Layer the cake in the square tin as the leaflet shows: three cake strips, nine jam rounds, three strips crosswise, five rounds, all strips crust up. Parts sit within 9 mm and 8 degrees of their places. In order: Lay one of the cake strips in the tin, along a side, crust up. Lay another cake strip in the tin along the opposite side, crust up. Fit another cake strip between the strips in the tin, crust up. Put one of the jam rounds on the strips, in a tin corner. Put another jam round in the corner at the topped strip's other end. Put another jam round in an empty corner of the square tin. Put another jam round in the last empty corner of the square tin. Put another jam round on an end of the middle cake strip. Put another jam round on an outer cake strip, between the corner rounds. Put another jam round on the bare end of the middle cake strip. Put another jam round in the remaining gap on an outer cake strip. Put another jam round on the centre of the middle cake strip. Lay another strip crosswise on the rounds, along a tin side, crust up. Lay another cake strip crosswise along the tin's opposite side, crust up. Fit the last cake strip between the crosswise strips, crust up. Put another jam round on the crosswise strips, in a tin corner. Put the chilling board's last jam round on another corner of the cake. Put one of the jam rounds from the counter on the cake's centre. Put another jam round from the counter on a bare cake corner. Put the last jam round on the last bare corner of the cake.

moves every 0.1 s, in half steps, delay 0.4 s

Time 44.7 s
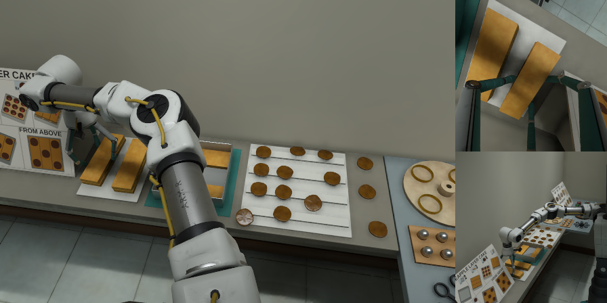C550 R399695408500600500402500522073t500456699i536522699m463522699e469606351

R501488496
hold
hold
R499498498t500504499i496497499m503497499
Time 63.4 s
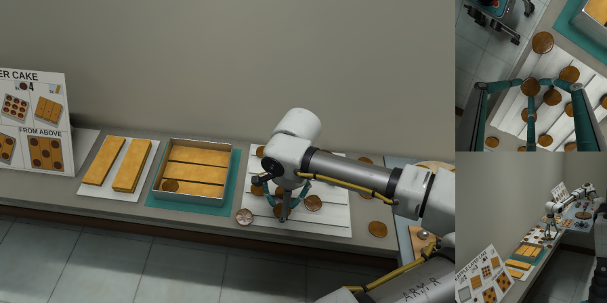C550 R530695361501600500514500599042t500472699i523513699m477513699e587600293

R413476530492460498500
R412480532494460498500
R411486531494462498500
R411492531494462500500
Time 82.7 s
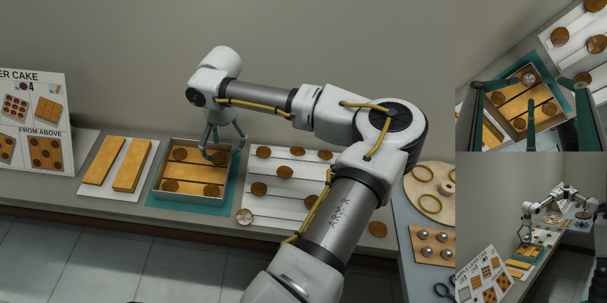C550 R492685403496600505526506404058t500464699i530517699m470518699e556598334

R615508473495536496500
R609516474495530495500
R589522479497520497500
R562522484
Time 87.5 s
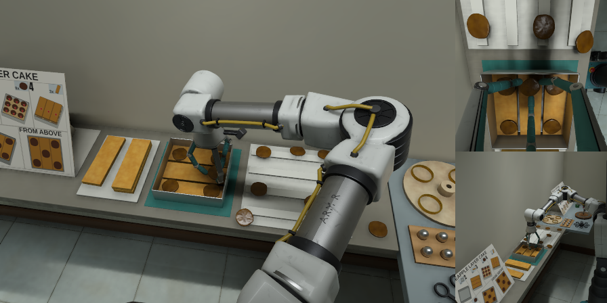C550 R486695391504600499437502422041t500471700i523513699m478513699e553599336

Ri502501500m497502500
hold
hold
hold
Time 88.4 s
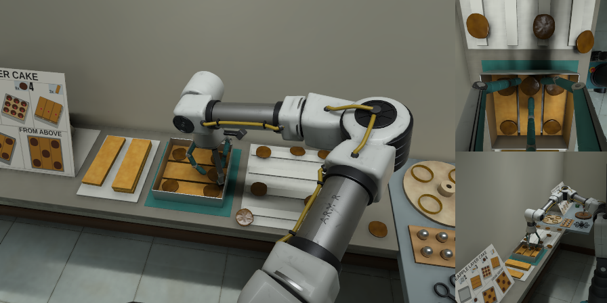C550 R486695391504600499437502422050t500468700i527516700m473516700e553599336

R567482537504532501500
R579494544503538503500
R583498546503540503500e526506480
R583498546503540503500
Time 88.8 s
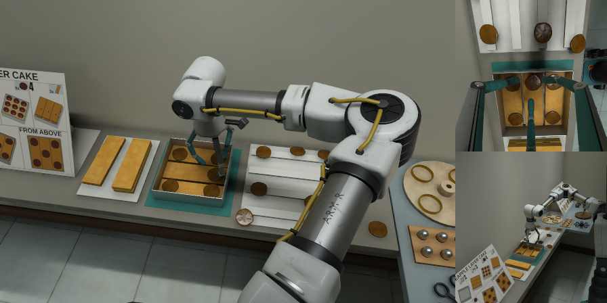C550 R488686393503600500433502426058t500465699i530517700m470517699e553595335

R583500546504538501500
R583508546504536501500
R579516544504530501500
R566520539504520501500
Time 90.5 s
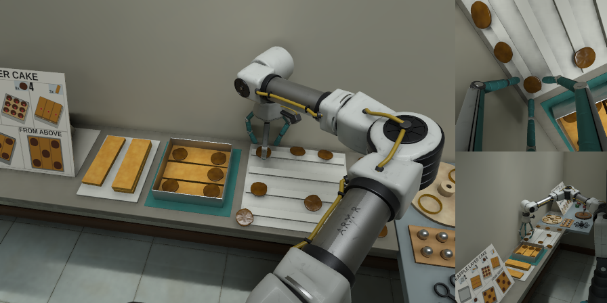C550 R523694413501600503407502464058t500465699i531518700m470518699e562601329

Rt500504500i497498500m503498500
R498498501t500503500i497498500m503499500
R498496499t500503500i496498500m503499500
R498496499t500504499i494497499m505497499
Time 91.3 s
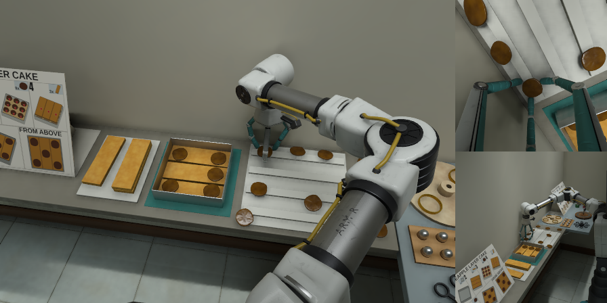C550 R524699414501600503407502464046t500471699i526514699m474514699e562603330

hold
hold
R499496498
Rm504498499
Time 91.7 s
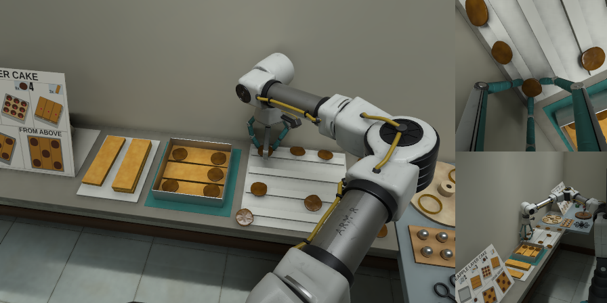C550 R524698414501600503407502464043t500473699i525513699m475513699e562603330

hold
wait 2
R494472498
R486450496
R457434492e488468505
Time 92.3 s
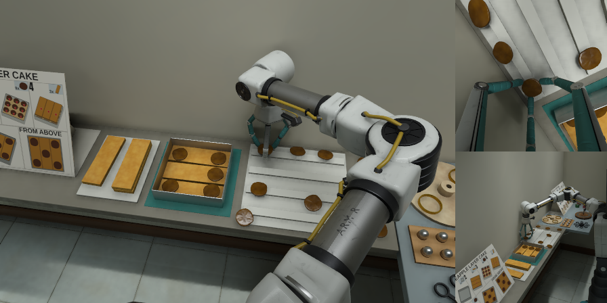C550 R524696414501600503407502464042t500473698i524513699m475513699e562603330

R423438487e478468513
R390458484502500499500e464474525
R374480482e456486533
R370494483e451494536
R368498481502500501500e446498539
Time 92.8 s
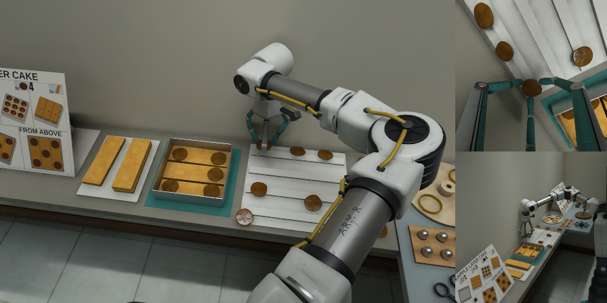C550 R521690413500600503407502464042t500473698i524513699m475513699e561600329

R368498481e442496538
R372502482502500501500e438500539
R399524489502500501500e447512533
R428548497e457528530
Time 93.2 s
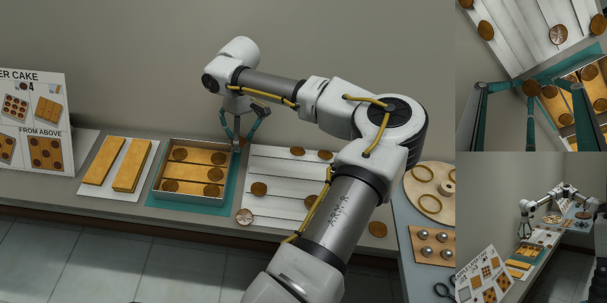C550 R501685411501600505407503464042t500473698i524513699m475513699e554595335

R464556503502500501500e474532520
R484548504i498499500m503499500
R497526503i499500500m501500500
Rt500499500i501500500m499500500
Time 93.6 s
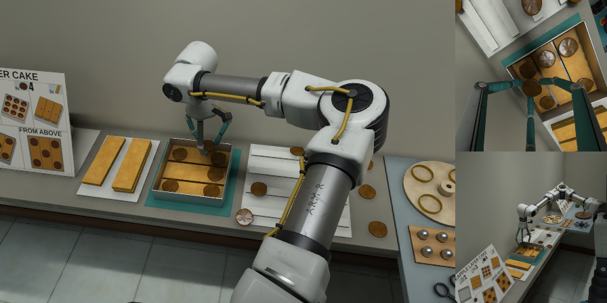C550 R479686408501600506407503464042t500473698i524513699m475513699e543595342

Rt500498500i501501500m499501500
Rt500498500i501501500m498501500
Ri501501500m499501500
Rt500498500i502501500m499501500
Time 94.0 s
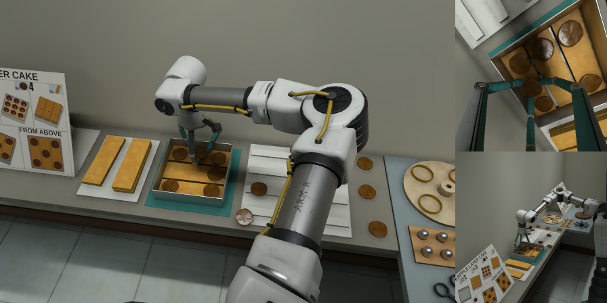C550 R474695409501600506407503465042t500473698i524513699m475513699e539599344

Rt500498501i501501500
Rt500498501i501501500m500501500
hold
hold
R498478493
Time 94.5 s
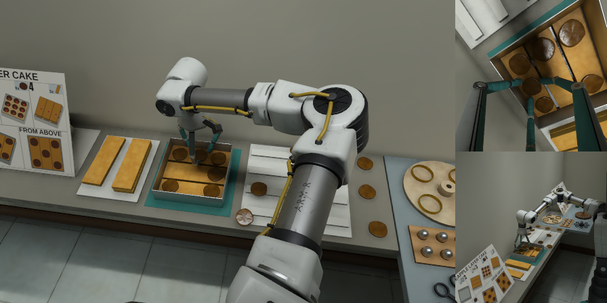C550 R474695409501600506407503464048t500470699i527515699m473514699e539600344

R499458487t500497500i502502500m497502500
R515442477t500496500i504503500m496503500
R537442464498500499500i503502500
R565460453496500499500e561474459
R582480444494500500500
R592494438494500500500
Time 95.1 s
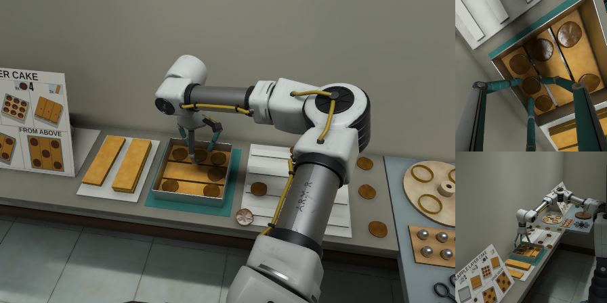C550 R474692408501600507407503464051t500468700i528516699m473516699e540598344

R594500437494500500500
R596500437494500500500
R594502437494500500500e575506429
R592508438494500500500e569510430
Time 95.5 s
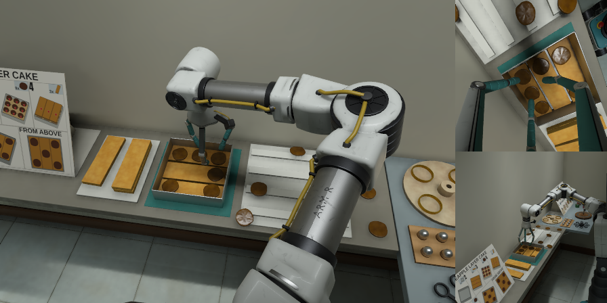C550 R484685401501600505407503464057t500465699i530517699m470518699e550593337

R585516440e560512433
R570522451
R549520466
R526514480
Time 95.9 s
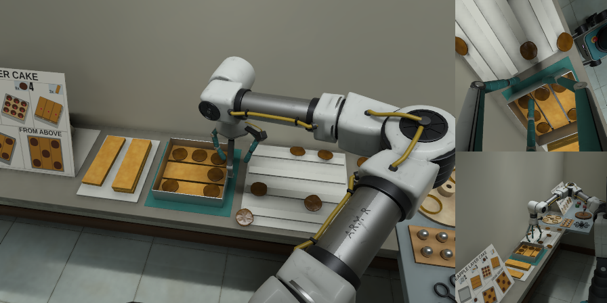C550 R502685390500600502407501464057t500465699i530517699m470518699e565594324

hold
hold
hold
R501514498
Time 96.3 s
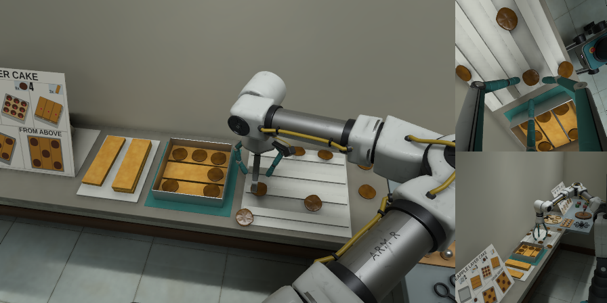C550 R515689380500600500407500464058t500465699i530517699m470518699e575597313

R504530499
R505540497
R505538497500502500500
R501528498
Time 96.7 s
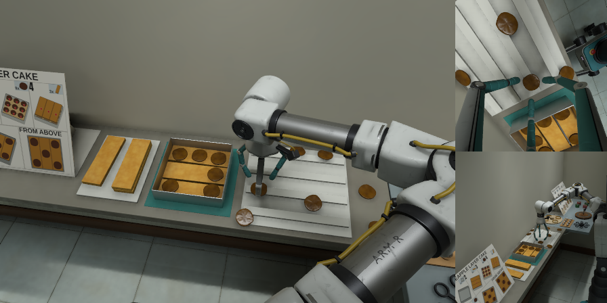C550 R517690380500600500407500464058t500465699i530517699m470518699e576597312

R499518498t500503500i498499500m502499500
R498506499i496498499m504497499
R498500499t500504499i494497499m505497499
R498498501t500504500i497498500m502498500
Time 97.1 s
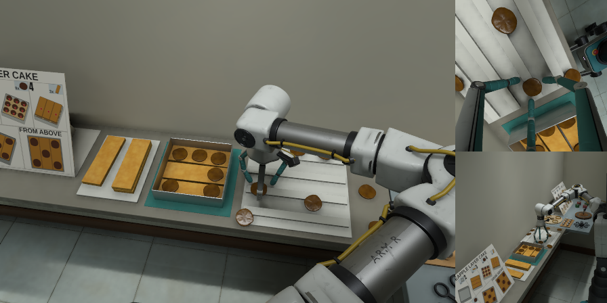C550 R518696380500600500407500465058t500465699i530517699m470518699e576600313

R498498501i498499500m502499500
R498496501t500503500i497498500m503498500
R498494499t500504499i495497499m505497499
Rt500504499
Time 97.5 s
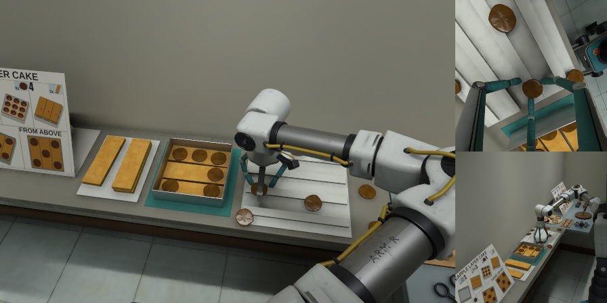C550 R518699380500600500406500465049t500469699i526515698m473515698e576602313

R499492498m505498499
R499488498
R498482499
hold
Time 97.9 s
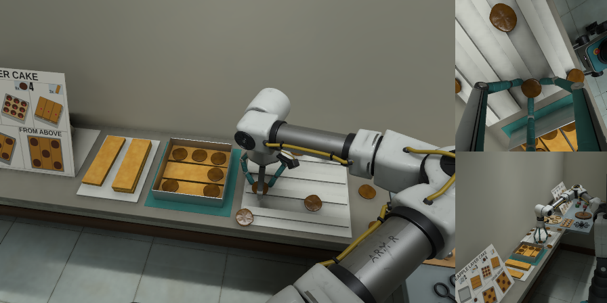C550 R518699380500600500406500465044t500472699i525514699m474514699e576602313

R498490499i495498500
hold
hold
hold
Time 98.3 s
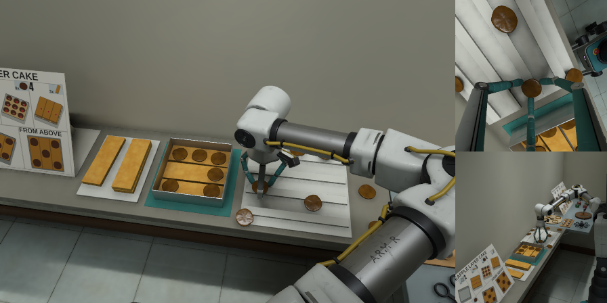C550 R518697380500600500406500465043t500473699i525514699m475514699e576601313

R496474499e498488499
R487450501e496474499
R458436509500508500500i496498499
R425440517500518500500m504498500
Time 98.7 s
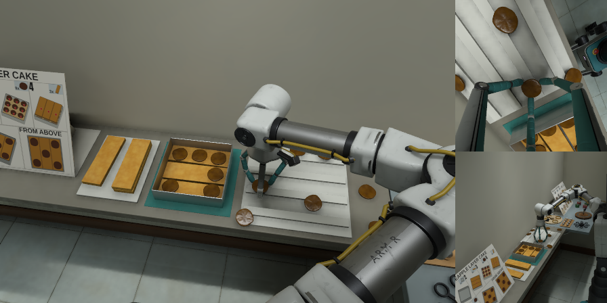C550 R518696380500600500406500465042t500473699i524513699m475514699e576601313

R396462525499526502500
R380480529499530502500e432482573
R376492530499530502500e423488576
R372496529499532502500e420492573
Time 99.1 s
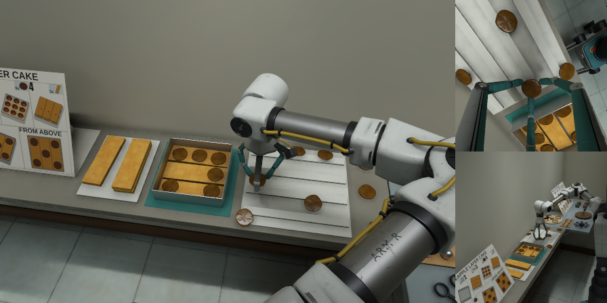C550 R514688381500600500405500468042t500473699i524513699m475514699e575597314

R373498532501532502500e414494570
R373500532501532502500
R373498532501532502500
R376502528501530504500
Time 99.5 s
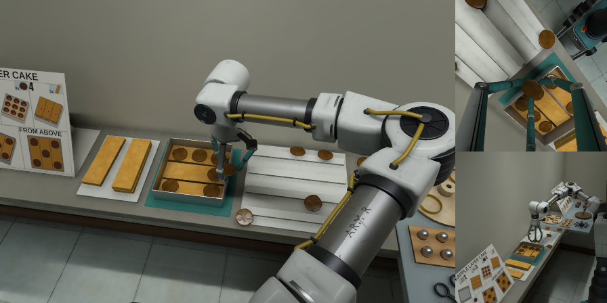C550 R493685387499600499401499485042t500473699i524513699m475513699e563593326

R399524522501524502500e421514545
R425548517499516502500
R456556509
R478546504501504502500t500501500i497499499m503498499
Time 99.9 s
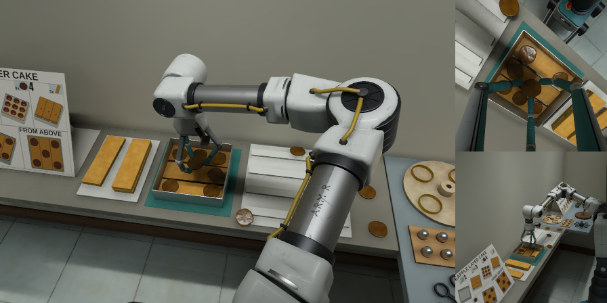C550 R470685393498600500400498506042t500473699i524513699m476513699e546592339

R494528498i499500500m501499500
R499510498t500499500i501500500m499500500
Rt500499500i501501500m499501500
Rt500498500i502501500m498501500
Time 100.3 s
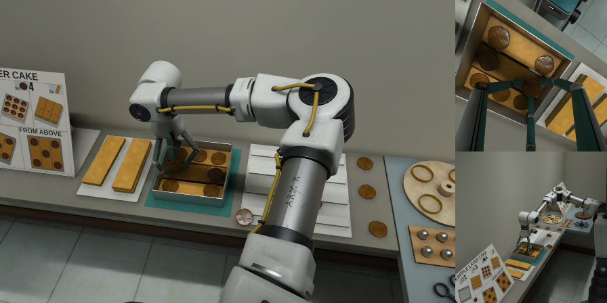C550 R457693396497600499401498515042t500473699i524513699m476513699e534596346

Rt500498500m498501500
Ri502501500m499501500
Rt500499500
Rt500499500i501501500m500501500
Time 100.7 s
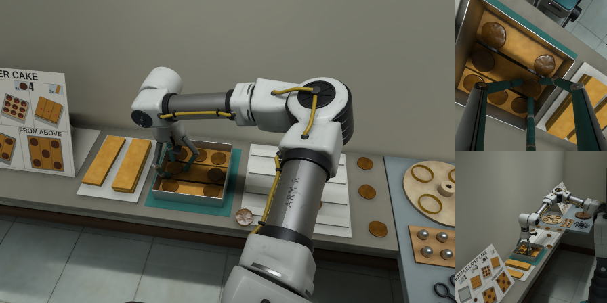C550 R457696396497600500401497516044t500472699i525514699m474514699e534598347

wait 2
R501474496t500499500
R508452494t500496500i503502500m497502500
R531440479501508498500t500491500i507504500m493504500
R554446463501518498500e555462465
R579464445499528498500e577470453
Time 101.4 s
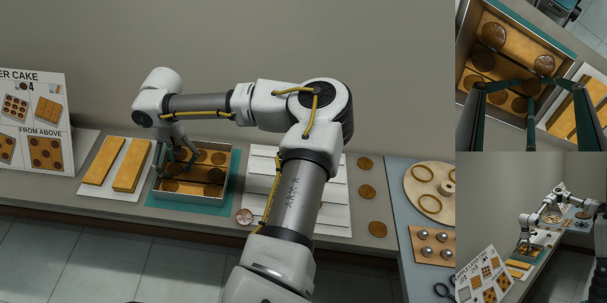C550 R457695396497600500401497516049t500469699i527515699m473515699e534598347

R593482434499534498500e588478443
R601496428497536497500e594492437
R603498427497538497500e594494430
R601498426499538498500e591498423
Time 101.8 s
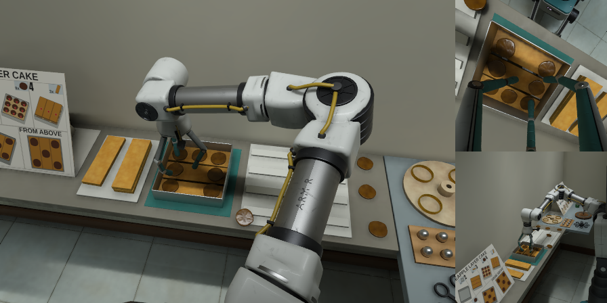C550 R464686392497600501403497522064t500461699i533519699m467519699e539593343

R601500426499538498500e589506419
R599506428499534498500e583510415
R594518428497530497500
R577524444
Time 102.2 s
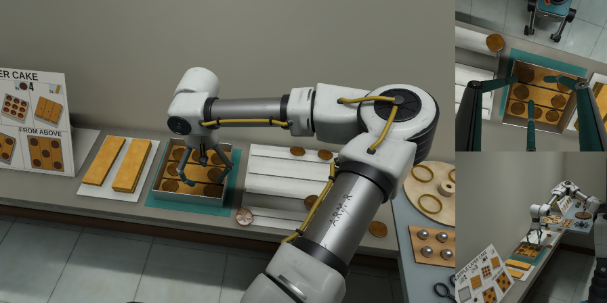C550 R483685379499600500410499544065t500460699i534519699m466519699e556590332

R555524459499508498500
R529516477
hold
R501500496
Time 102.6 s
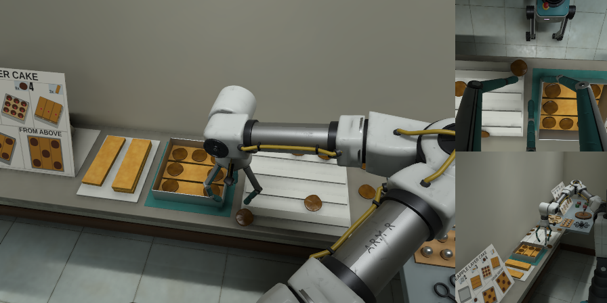C550 R501687367499600500421500561065t500460699i534519699m466519699e572591316

hold
hold
hold
R496514499506500500500
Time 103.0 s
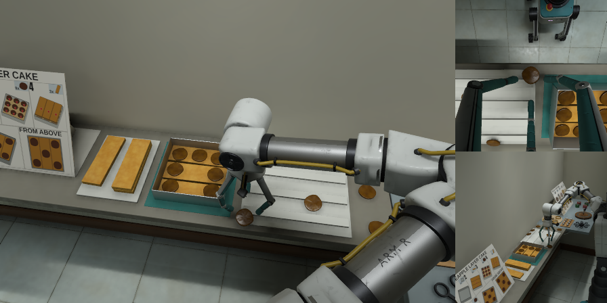C550 R507690363500600500422500563065t500460699i534519699m466519699e577594310

R497530497511500499500
R497540495511500497500
R499536498509500498500
R499526498
R499516498t500502500i498499500m502499500
Ri496498499m504498499
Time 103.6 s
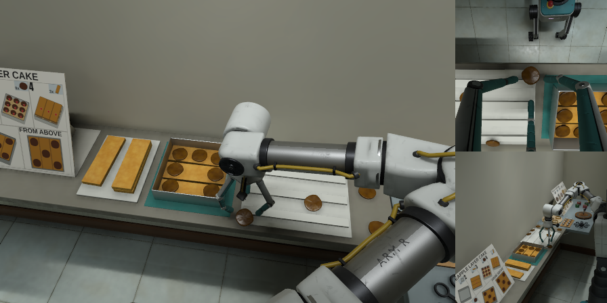C550 R507693363501600502422499563065t500460699i534519699m466519699e578596309

R497502495t500504500i494497499m506497499
Ri497498500m503498500
R497498495t500504501i497498501m503498501
R497498495t500504501i497498501m503498501
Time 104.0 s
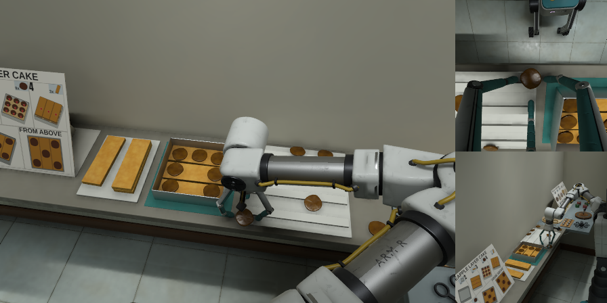C550 R507698363501600506422497563065t500461699i533519699m467519699e578599309

R497498495t500505500i496498500m504498500e504496495
Rt500500499i500500499m504498500
R497496497t500505499i495496499m504498499
R496494499i495495499
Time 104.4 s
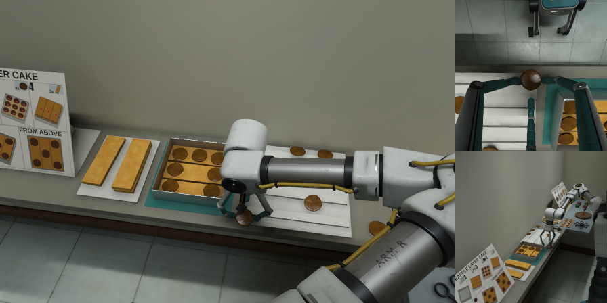C550 R507699362501600506422497563054t500465699i529516699m472516699e578599309

R499492498m502499499
R499488498i495495499m502499500
R499482498
Rt500504499i496495499
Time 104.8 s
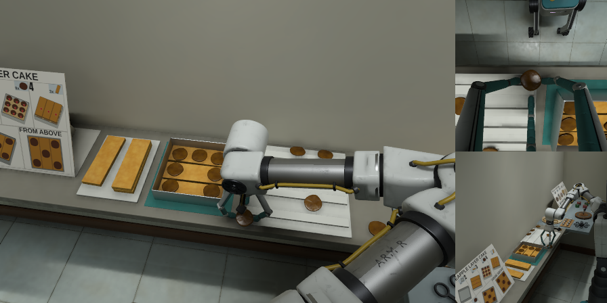C550 R507699362501600506422497563049t500467699i527517699m476514699e578599309

hold
hold
hold
R496474499
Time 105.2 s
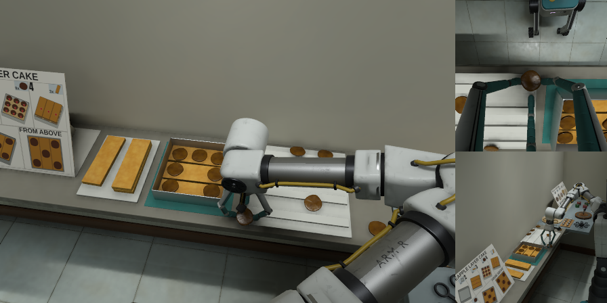C550 R507697362501600506422497563044t500468699i525516699m479512699e578598309

R493450502
R473430513498496499500
R448428529496490499500e465456538
R420448549494484500500e437454570
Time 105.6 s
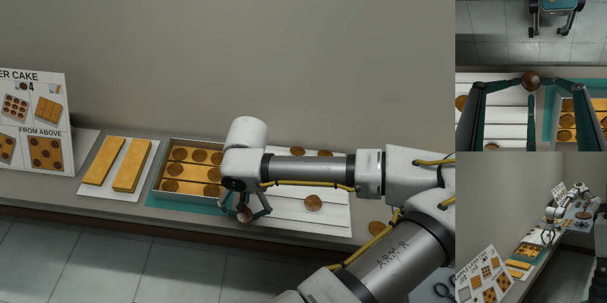C550 R507696362501600506422497563043t500469699i525516699m479512699e578598309

R401474560492480500500
R391490565492480500500
R389498565492478500500
R389498565493478502500
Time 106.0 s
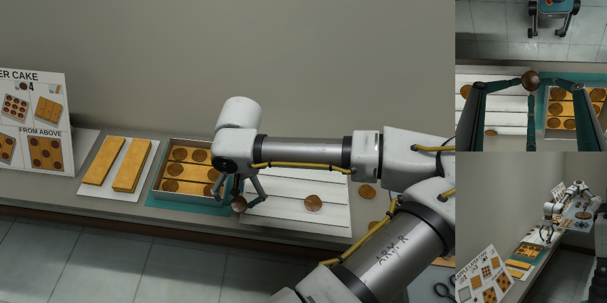C550 R501685365501600505420498560043t500469699i525515699m479512699e576592311

R394506560493480502500t500505500i496494499m501499500e405508574
R420532542495484503500
R449560519
R479566501
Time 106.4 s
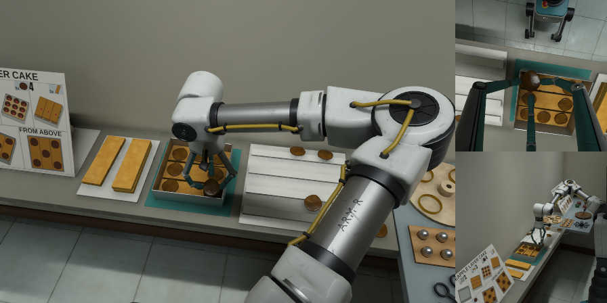C550 R482684377501600499413501549043t500469699i525515699m479512699e559588328

R493550494t500503499i497496499
R498526493t500501500i499499500
Rt500499500i501500500m499500500
R499500498500500500500t500498500i501501500m498501500
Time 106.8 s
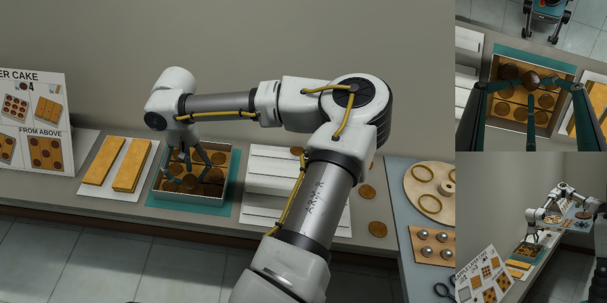C550 R469691383500600496409502541041t500470700i525515699m480511699e544591340

Rt500498500i502501500
Rt500497500i502501500m497502500
Rt500495500i505502500m493504500
Rt500495500i505502500m491505501
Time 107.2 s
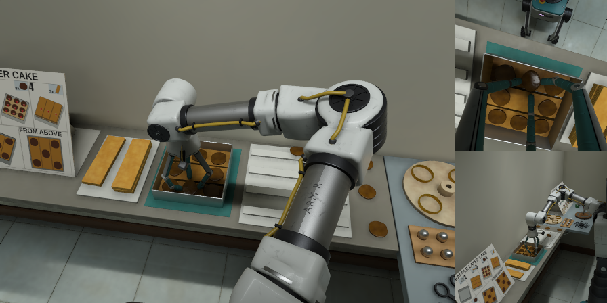C550 R468696383500600496409501541043t500469700i525516700m480511699e544595341

Rt500498500m493504501
hold
hold
Rm499501500
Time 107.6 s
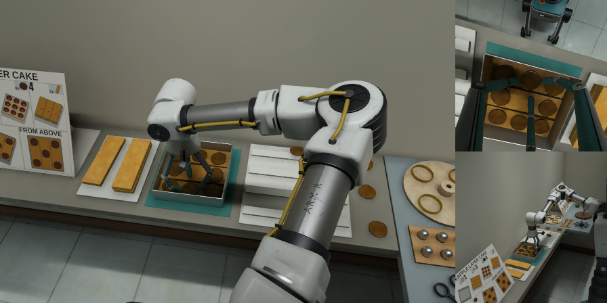C550 R469696383500600496409501541053t500464700i529517700m474514699e544595341

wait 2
R497478503
R502456507t500498500i502501500m497502500
R519434505t500497500i503501500e517466482
R544432500500504500500
R573452491502508501500
